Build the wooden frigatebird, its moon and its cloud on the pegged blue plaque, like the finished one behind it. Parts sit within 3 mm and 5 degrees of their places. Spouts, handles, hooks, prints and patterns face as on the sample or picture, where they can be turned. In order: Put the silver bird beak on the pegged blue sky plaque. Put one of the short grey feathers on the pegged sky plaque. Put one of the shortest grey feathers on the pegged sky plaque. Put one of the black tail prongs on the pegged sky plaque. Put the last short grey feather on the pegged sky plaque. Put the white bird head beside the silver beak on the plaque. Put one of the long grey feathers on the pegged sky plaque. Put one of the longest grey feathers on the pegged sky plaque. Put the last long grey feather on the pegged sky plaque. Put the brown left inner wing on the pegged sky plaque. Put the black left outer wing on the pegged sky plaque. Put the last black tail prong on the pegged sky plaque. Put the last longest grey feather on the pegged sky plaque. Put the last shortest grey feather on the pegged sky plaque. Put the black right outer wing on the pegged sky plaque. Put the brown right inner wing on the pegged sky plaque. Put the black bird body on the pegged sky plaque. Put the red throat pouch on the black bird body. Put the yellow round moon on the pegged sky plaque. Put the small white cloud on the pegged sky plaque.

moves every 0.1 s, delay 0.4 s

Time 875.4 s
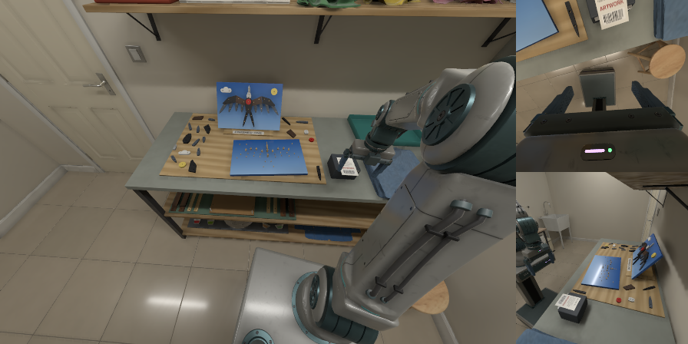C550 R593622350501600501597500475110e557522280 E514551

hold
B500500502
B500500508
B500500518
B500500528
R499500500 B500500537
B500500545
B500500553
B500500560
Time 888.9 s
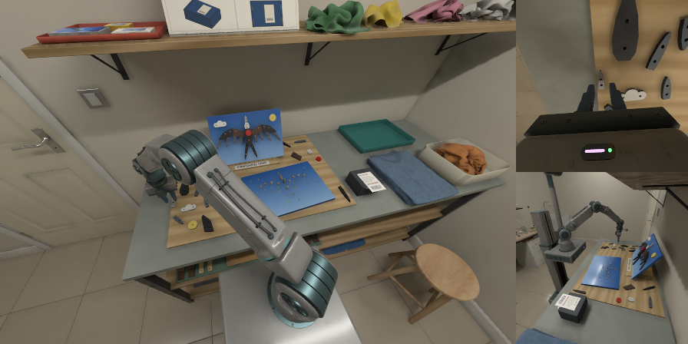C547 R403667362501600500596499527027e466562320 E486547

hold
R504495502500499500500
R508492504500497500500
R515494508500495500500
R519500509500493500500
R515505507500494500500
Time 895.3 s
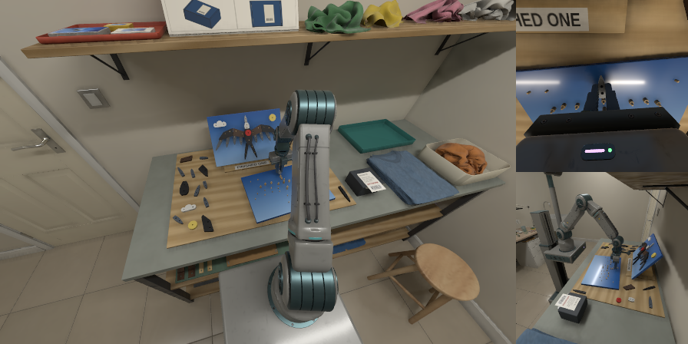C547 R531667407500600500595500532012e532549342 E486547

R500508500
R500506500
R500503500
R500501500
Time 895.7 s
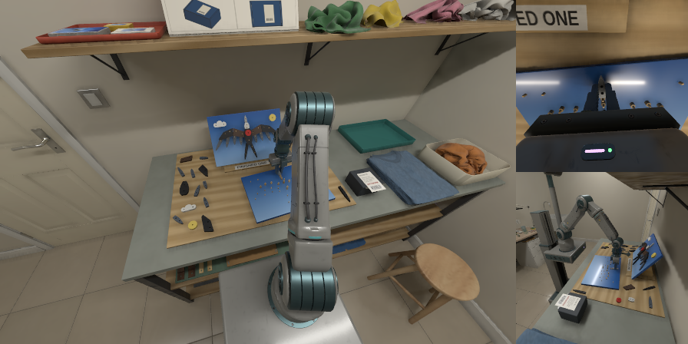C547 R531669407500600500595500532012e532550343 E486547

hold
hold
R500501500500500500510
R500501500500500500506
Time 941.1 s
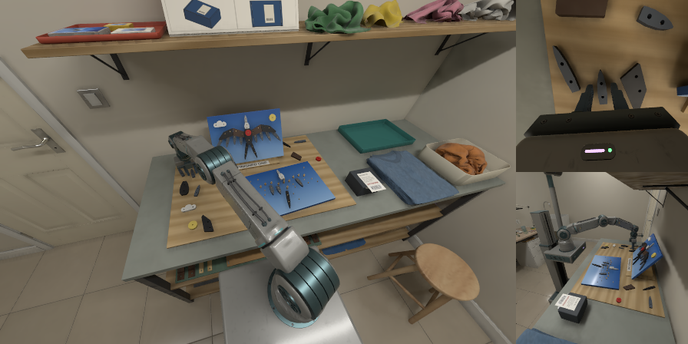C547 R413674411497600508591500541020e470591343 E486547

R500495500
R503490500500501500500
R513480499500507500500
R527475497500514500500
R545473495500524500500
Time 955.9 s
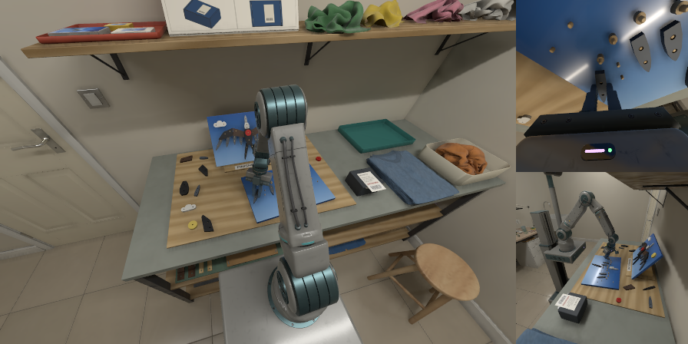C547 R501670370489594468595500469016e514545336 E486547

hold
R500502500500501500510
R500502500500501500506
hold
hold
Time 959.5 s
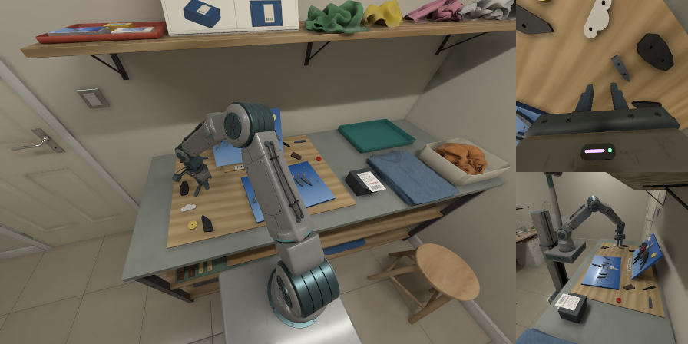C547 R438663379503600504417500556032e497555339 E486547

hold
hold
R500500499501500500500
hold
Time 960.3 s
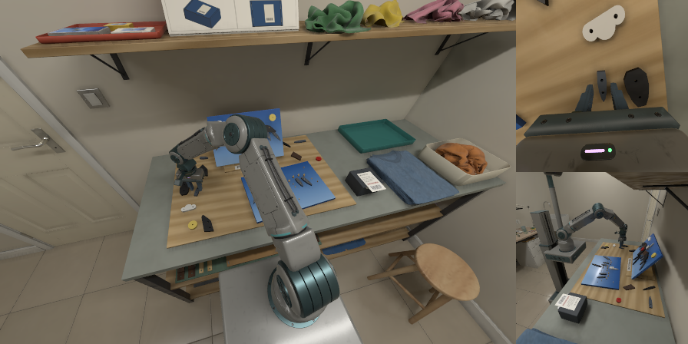C547 R426671380500600500400500507032e494566346 E486547

R500511500
R499505500
R500502500
hold
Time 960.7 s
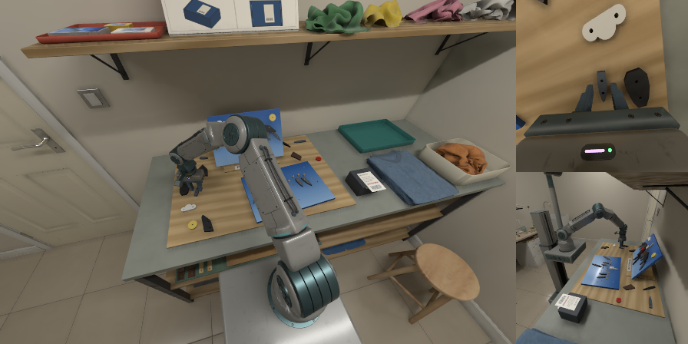C547 R426672381500600501400500507032e493567346 E486547

hold
R500499500500500500468
hold
R500500500
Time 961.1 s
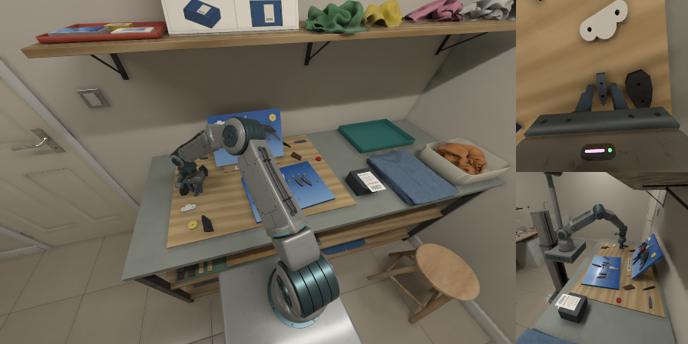C547 R426675381500600501400500507032e493568347 E486547

hold
hold
hold
R500495500
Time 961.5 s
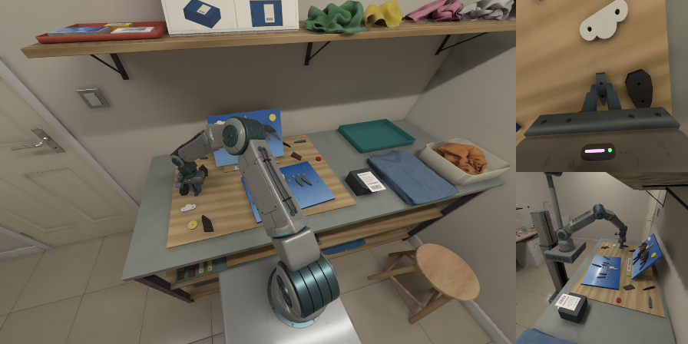C547 R426675381500600501400500507016e493568347 E486547

R502489500499502500500
R510481499500510500500
R520476499500520500500
R532476498500533500500
R540481498500542500500
R545487497500546499500
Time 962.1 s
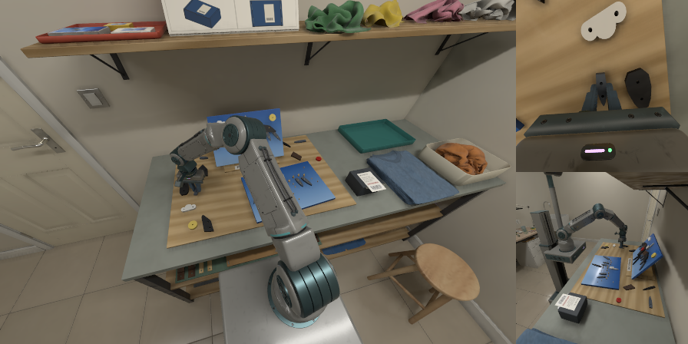C547 R427672381500600500400500509016e493567347 E486547

R546490497500547499500
R546493497499547500500
R545494497499547500500
R545495497500547500500
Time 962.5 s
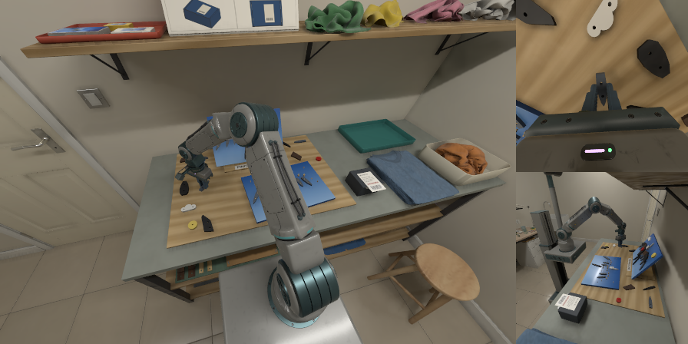C547 R440664380499600501415499553016e500556341 E486547

R545496497500547499500
R545498497500547499500
R545499498499548499500
R545500498500548500500
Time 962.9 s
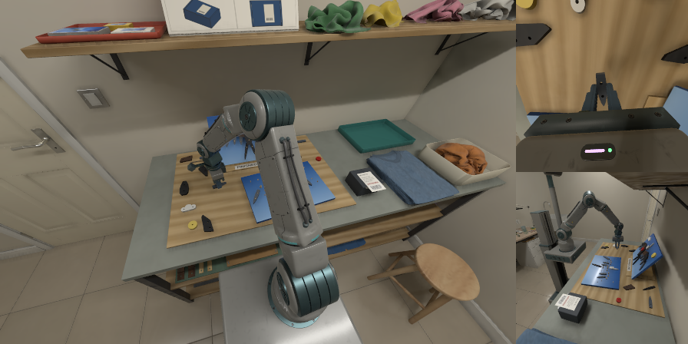C547 R458661378499600500465500594016e507546334 E486547

R546501497500547500500
R546502497500547500500
R545503497500547499500
R544505497499547499500
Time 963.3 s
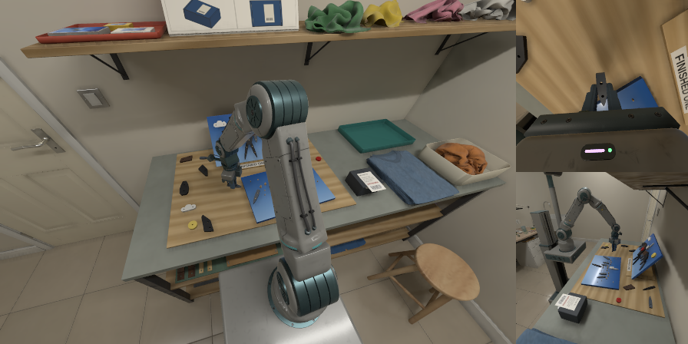C547 R474660378500600500522500598016e511539328 E486547

R543507497500546499500
R540510498500542500500
R534511498500535500500
R523511499500523500500
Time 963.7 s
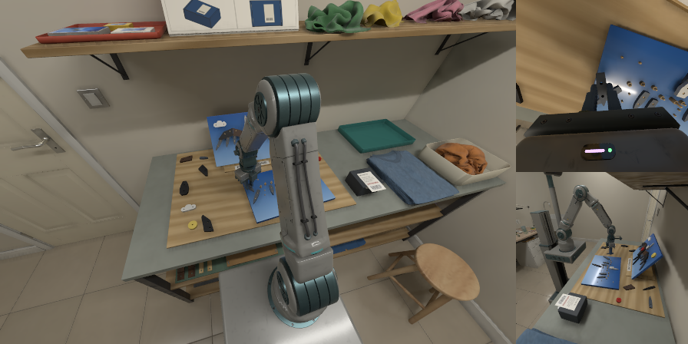C547 R494661376500600500582500557016e515535323 E486547

R513510499500513500500
R505507499
hold
R500500500500500500500
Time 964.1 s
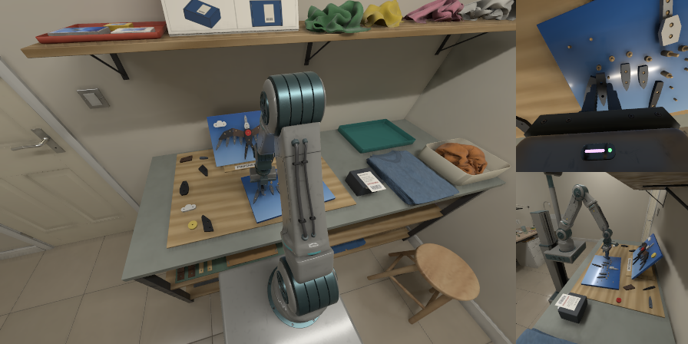C547 R509665375500600500600500506016e517535324 E486547

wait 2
R499502500
R499504500500501500500
R499506500
R500506500
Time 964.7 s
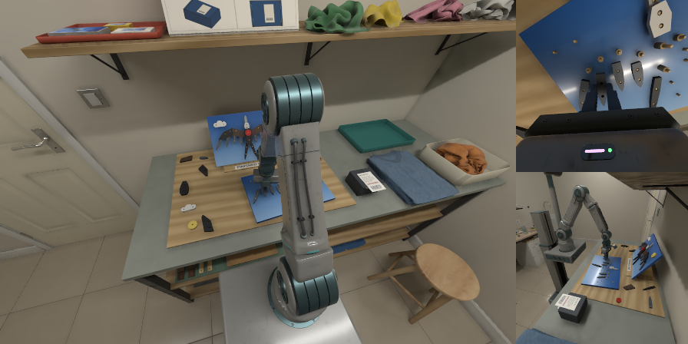C547 R511667375500600500600500499016e517536325 E486547

R500508500
R500509500
R500508500
R500505500
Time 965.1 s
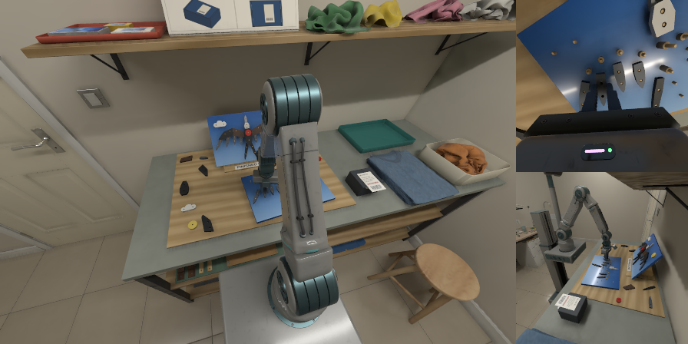C547 R511669375500600500600500498016e517537326 E486547

R500503500
R500501500
hold
hold
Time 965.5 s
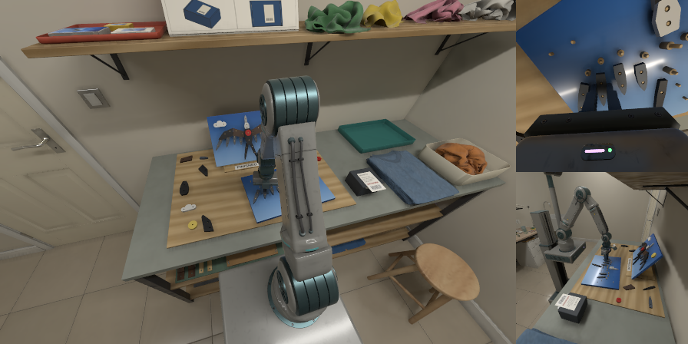C547 R511671376500600501600500498016e517538328 E486547

R500501500500500500510
R500501500500500500506
hold
hold
R500499500
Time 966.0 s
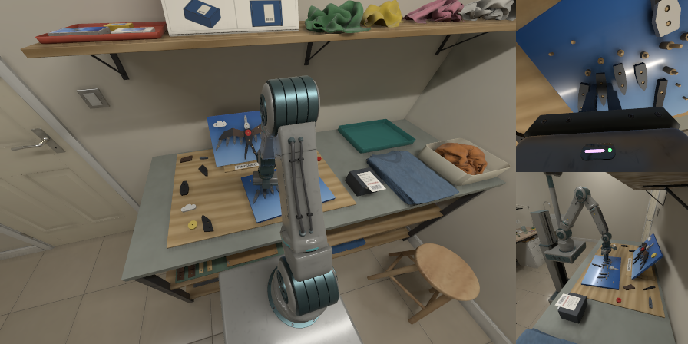C547 R511671375500600500600500498016e517538328 E486547

R500495500
R501489502500499499500
R507483511500496499500
R516481523500492500528
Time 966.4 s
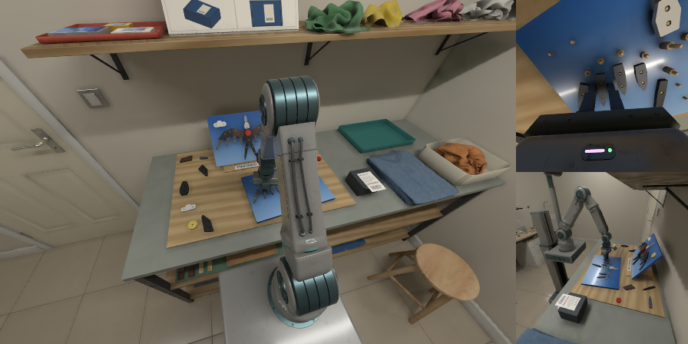C547 R511671375500600501600500498022e517538328 E486547

R528483539500487501500
R536488550500483500500
R539492556500481500500
R540495557500481500500
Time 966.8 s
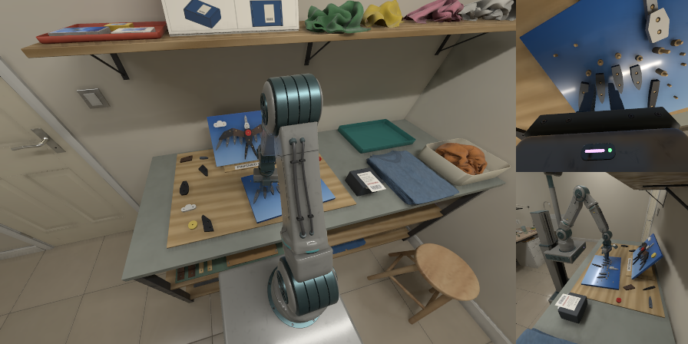C547 R513666378501600501600499501022e517536326 E486547

R540498557500481500500
R540500556500481500500
R540503557500481500500
R540504557501481501500
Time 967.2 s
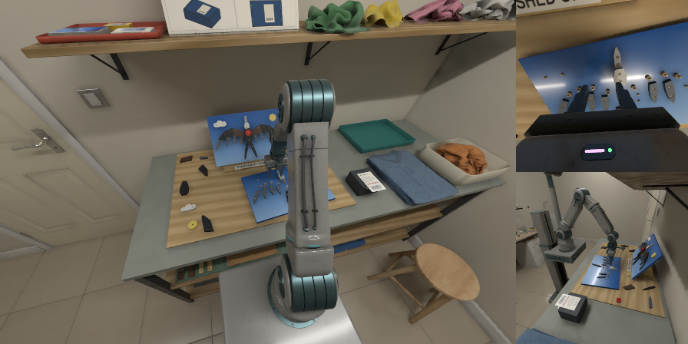C547 R527661397500600500597500524050e526540332 E486547

R540507557501481501500
R539510555501481500500
R535515549501483500500
R528518541501486500500
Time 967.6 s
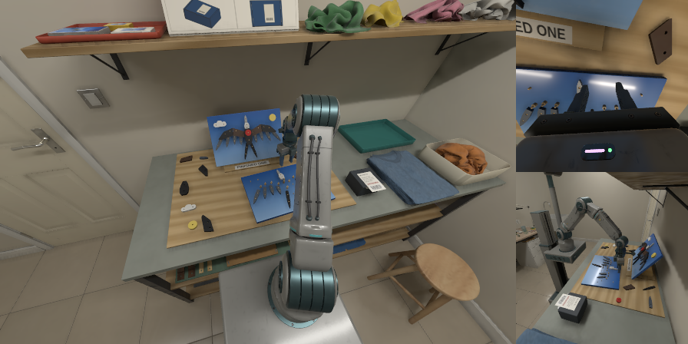C547 R543662420500600499587500549050e537553345 E486547

R518517526501491500500
R508513514
R501506505
hold
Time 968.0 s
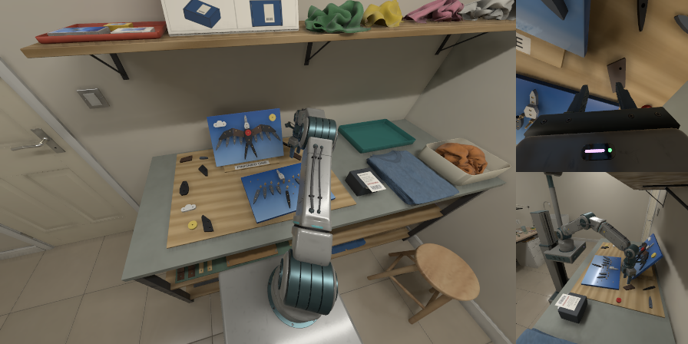C547 R558666440499600499573501569050e546574357 E486547

hold
R500500500
hold
hold
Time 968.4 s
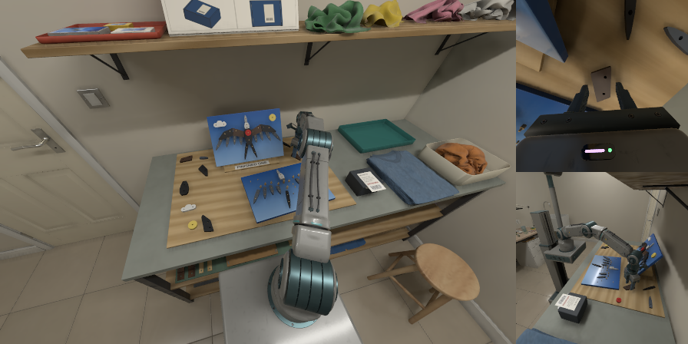C547 R561671445500600500569500573050e549588362 E486547

R500506500
R500511500500499500500
R500511500
R500506501
hold
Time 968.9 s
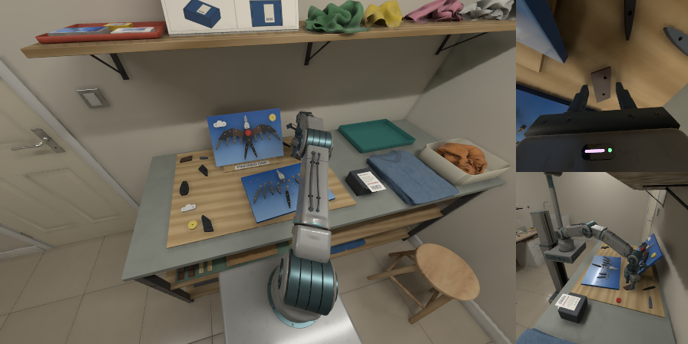C547 R561671446500600500569500573050e549587362 E486547

hold
hold
R500500499500500500471
hold
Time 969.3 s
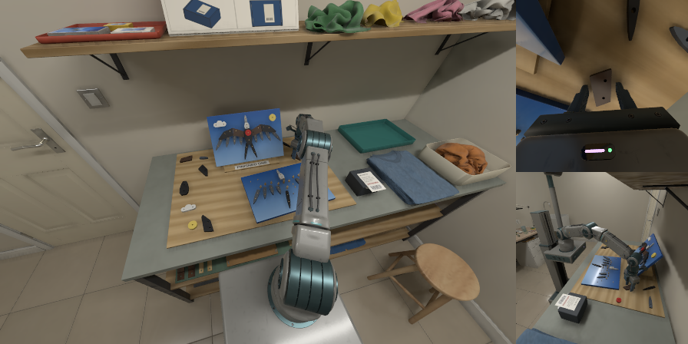C547 R561674445500600500568500573050e549589362 E486547

R500500500
hold
hold
hold
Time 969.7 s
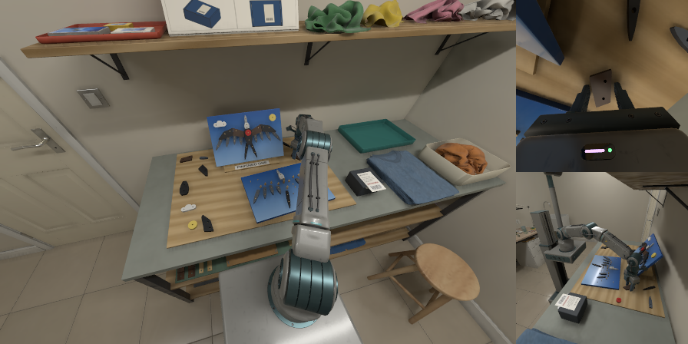C547 R561675446500600500568500573035e549590363 E486547

R500495500
R499489498
R494477491500497500500
R488469481500494500500
R479465466500488500500
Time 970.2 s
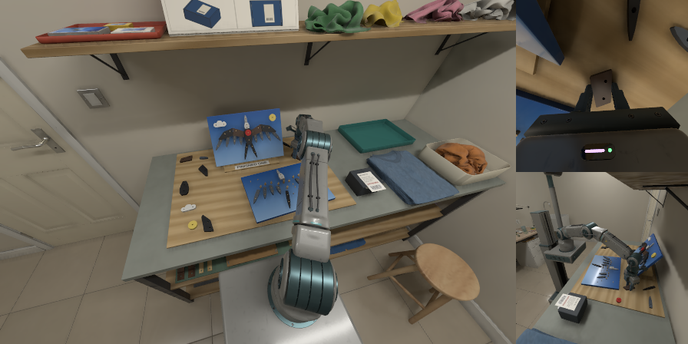C547 R561675446500600500568500573034e549590363 E486547

R471469453500484500500
R465476445500480500500
R463482442499480500500
R463489441499479500500
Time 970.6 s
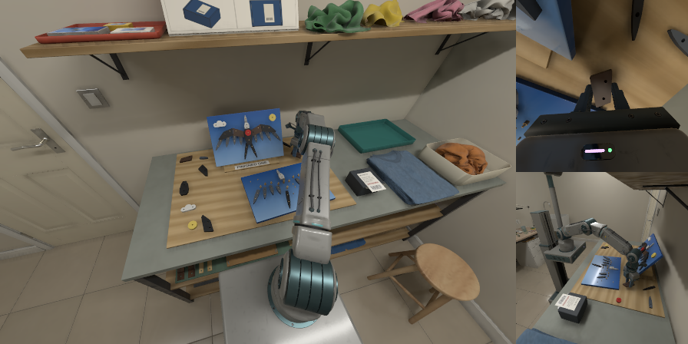C547 R559667442500600500565500576034e548580359 E486547

R463494441499479500500
R463500441499479500500
R464506442499480500500
R468515450499482500500
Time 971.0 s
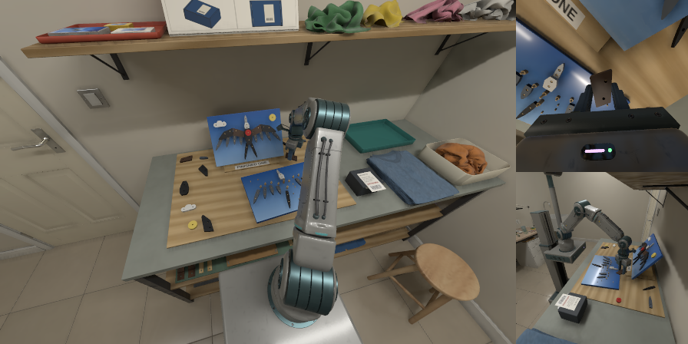C547 R546657422500600501545499589034e544555346 E486547

R475521460500486500500
R485521476500491501500
R494516489
R499509498
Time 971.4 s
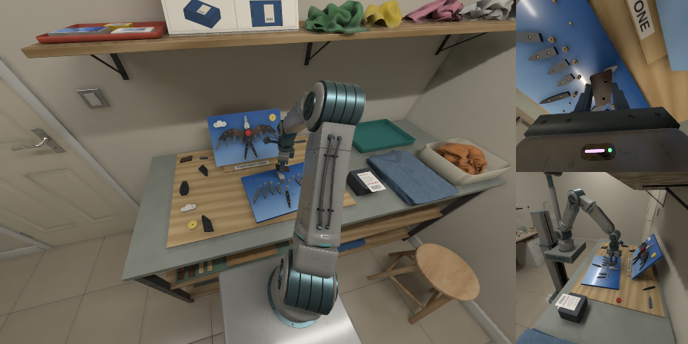C547 R532656399500600501517499598034e540541332 E486547

R500504500499500500500
hold
hold
R500500500
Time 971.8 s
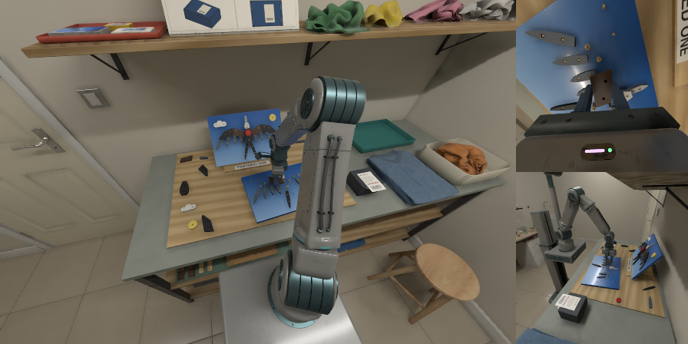C547 R524664388500600501503499600034e538539331 E486547

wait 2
R500502500
R499503501
R499505501500499500500
R499506501
R500508500
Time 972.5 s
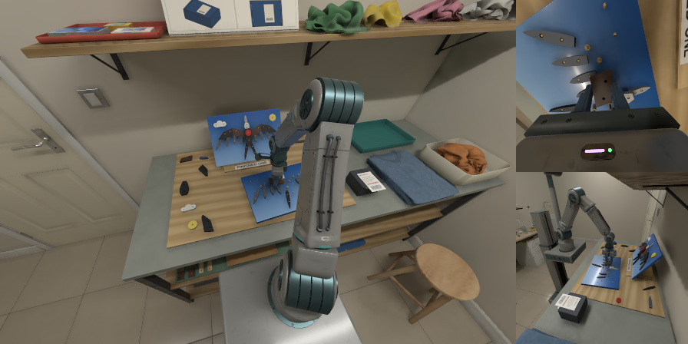C547 R524665388500600500503500600034e538540331 E486547

R500509500
R500508500
R500506500
R500503500
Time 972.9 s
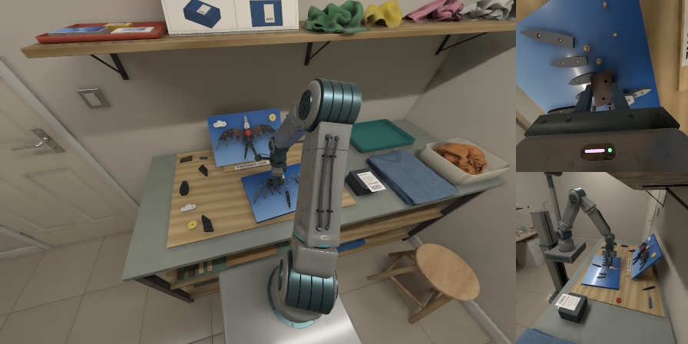C547 R524667388500600500502500600034e538541333 E486547

R500501500
hold
hold
R500501500500500500510
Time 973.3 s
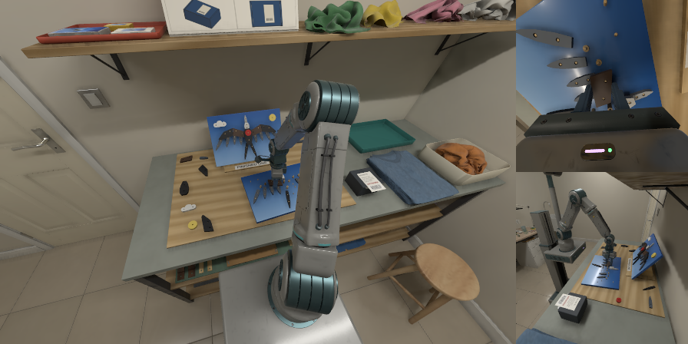C547 R524668388499600500502500600034e538542334 E486547

R500501500500500500506
hold
hold
R500499500
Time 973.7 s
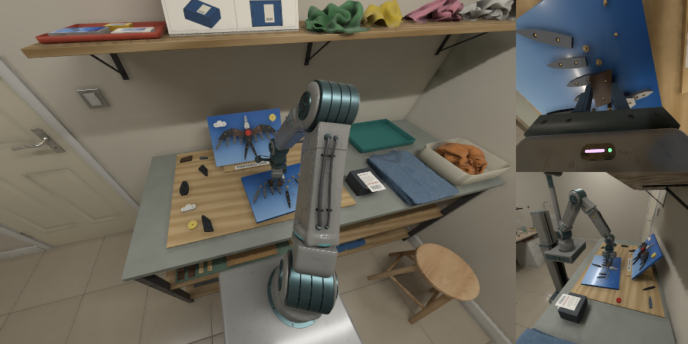C547 R524668388500600500502500600034e538542334 E486547

R500494500
R498488499500501500500
R490483493500505500500
R479481485500509500511
R465483474500515500500
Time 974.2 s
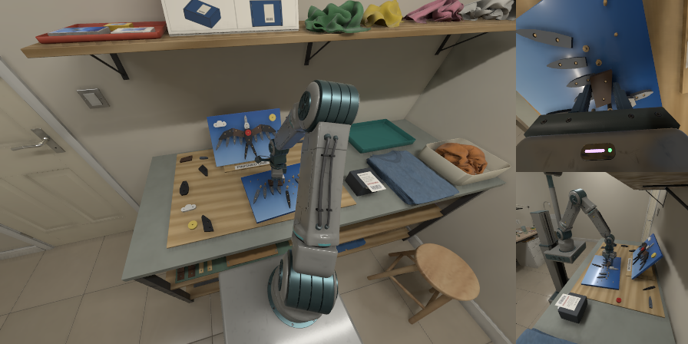C547 R524669388499600500502500600040e538542334 E486547

R455487467500520500500
R448492462500523499500
R447495462500523499500
R447497461500523500500
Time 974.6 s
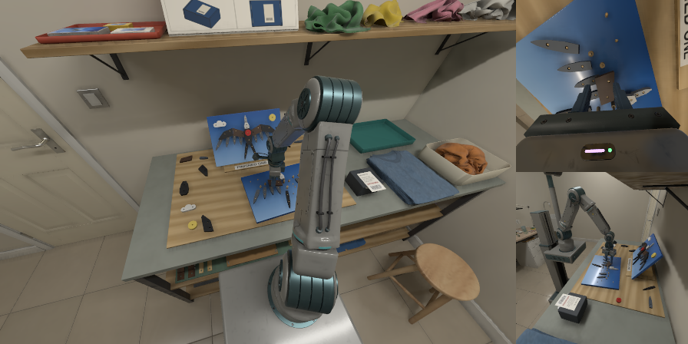C547 R520663385499600500509500600049e535538329 E486547

R447499462500523500500
R447501461500523500500
R446503462499523500500
R447505461499524500500
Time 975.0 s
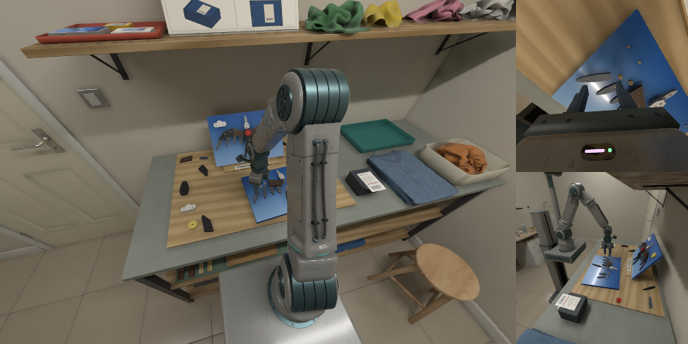C547 R501659372500600500537499593051e523532320 E486547

R447507462500524500500
R448510462500523500500
R450513464500522500500
R457518469500519500500e462511490
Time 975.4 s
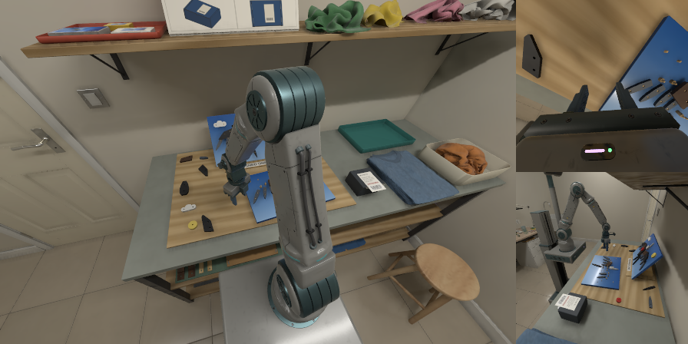C547 R482659358500600501561499579051e511530313 E486547

R465521475500516500500e464513493
R479519485500510501500e475512498
R491514494
R498507499
